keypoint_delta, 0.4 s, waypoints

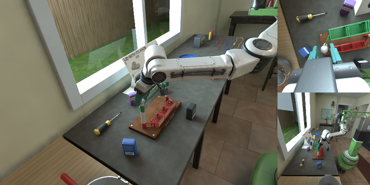R -31 423 594, -31 92 23, 60 0 80, 41. Base. Camera 622, -5 54 84, 100 10 0

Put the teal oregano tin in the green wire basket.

R512459524494500487505500509 B500500500
